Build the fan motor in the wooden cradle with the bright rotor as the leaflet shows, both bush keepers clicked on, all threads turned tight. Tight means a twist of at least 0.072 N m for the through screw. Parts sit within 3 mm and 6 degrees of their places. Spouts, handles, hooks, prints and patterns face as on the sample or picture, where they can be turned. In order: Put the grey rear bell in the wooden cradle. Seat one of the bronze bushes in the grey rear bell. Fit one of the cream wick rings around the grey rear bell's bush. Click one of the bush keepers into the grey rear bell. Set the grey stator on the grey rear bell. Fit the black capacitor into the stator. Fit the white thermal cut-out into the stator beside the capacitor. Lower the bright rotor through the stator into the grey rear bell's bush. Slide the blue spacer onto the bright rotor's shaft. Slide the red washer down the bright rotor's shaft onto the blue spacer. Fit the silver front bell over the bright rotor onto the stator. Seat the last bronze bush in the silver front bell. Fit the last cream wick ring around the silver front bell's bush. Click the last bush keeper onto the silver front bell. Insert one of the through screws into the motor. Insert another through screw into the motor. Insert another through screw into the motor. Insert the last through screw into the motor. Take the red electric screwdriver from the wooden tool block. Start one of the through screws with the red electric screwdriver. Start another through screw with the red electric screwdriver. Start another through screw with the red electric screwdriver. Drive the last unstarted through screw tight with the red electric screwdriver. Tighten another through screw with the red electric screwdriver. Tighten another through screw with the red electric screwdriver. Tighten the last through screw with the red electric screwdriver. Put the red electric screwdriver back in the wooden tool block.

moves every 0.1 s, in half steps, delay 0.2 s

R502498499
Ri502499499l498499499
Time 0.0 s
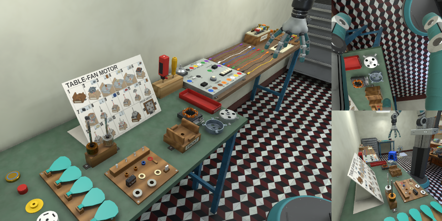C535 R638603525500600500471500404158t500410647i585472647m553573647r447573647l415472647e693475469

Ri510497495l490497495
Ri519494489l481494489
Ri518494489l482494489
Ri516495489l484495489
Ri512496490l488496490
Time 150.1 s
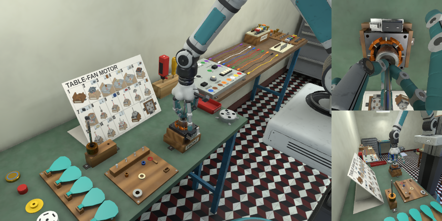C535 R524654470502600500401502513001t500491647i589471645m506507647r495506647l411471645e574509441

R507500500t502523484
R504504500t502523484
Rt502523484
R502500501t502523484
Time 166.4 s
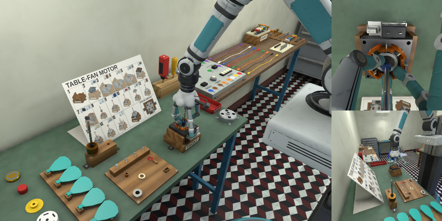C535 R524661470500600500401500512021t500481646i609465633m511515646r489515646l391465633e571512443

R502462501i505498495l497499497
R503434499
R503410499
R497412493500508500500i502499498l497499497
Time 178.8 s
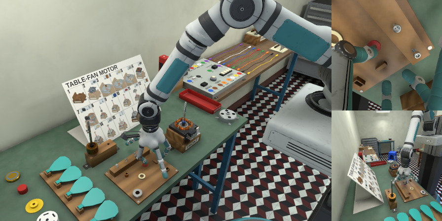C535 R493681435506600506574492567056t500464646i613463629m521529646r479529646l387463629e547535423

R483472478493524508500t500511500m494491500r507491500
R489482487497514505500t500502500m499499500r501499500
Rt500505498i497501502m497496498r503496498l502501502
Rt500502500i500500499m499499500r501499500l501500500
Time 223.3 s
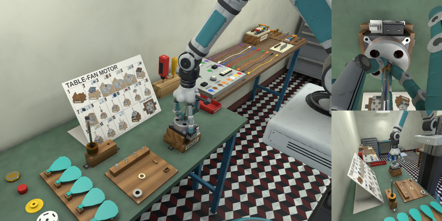C535 R524656470500600500401500512011t500487647i594469643m508511647r492512647l406469644e574509441

Rt500497499m503503499l497499498
Rt500497500i503499498m502502500
Ri509497494r499501500l494498496
Ri511496492l489497492
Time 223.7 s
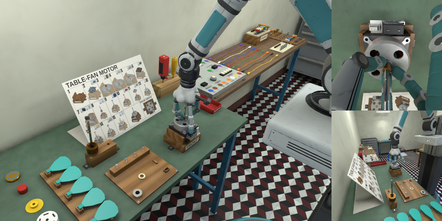C535 R524657470500600500401500512017t500484646i596469642m510513646r490514646l404469643e574509441

Ri511497492l491497494
Ri509497493r500499500l489496491
Ri507498494l492497493
Rl493498494
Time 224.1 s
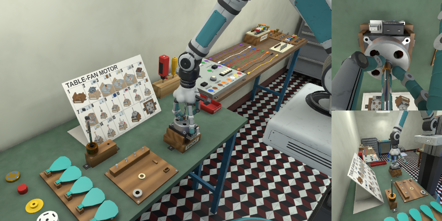C535 R524657470500600500401500512019t500483647i607465635m510514647r489514647l395466637e574509441

Rt500503500m498498500r501499500
Rt500505500i502499498m497496500r503496500
Rt500505500m497496500
Rt500506500m497496500r503496500
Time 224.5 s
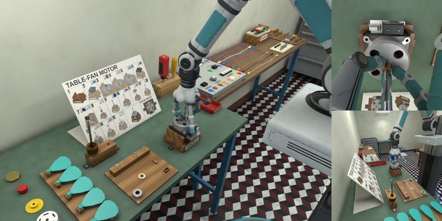C535 R524657470500600500401500512017t500484647i611464631m510513647r490513647l388464630e574509441

Rt500502500r501499500
Rt500505497m497497497r503497497
Rt500508494i497501503m495494495r505494495l503501503
Rt500511492i493502506m494492493r507491493l506502506
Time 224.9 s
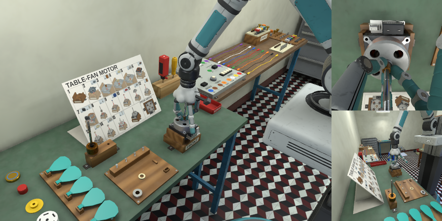C535 R524656470500600500401500512011t500487648i613463629m508511648r491511648l388464630e574509441

Ri492503507r506492494l508502506
Rt500510495i493502506r506492495l507502506
Rt500509495i494502505l506502505
Ri494502505m494493495l506502504
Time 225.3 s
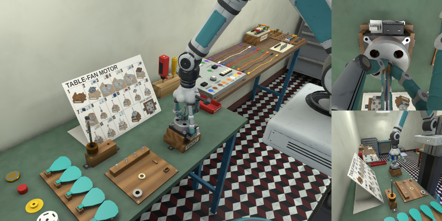C535 R524657470500600500401500512008t500489646i606465635m508510646r492510646l394466635e574509441

hold
hold
R502498501l505502503
Rl506502504
R503498499
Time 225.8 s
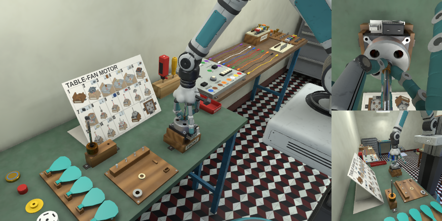C535 R524657470500600500401500512008t500489646i600467640m507510646r492510646l401468640e574509441

R504496500
R506496501
hold
R503500502
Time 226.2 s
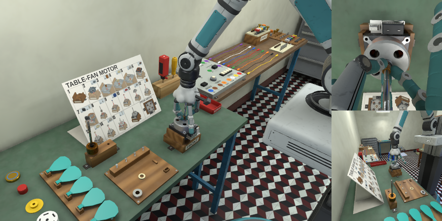C535 R524656470500600500401500512008t500489646i600467640m507510646r492510646l407470644e574509441

hold
R501498503
hold
R500498500
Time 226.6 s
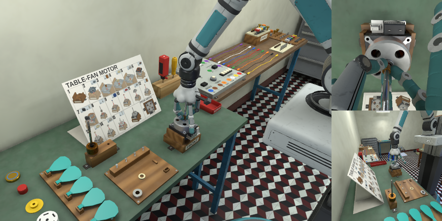C535 R525656470500600500401500512008t500489646i600467640m507510646r492510646l407470644e574509442

R499498497
hold
R504498498
hold
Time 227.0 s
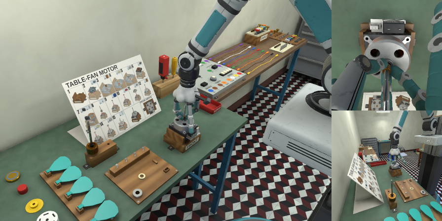C535 R524656470500600500401500512008t500489646i600467640m507510646r492510646l407470644e574509442

R504498500
R503500502
hold
hold
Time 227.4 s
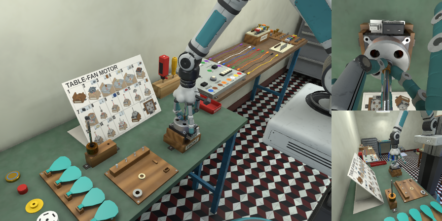C535 R524656470500600500401500512008t500489646i600467640m507510646r492510646l407470644e574509441

hold
Rt500507496m496495497r505495496
Rt500502499m499499499r501499499
Rt500499500m500501500r500501500
Rr499500500
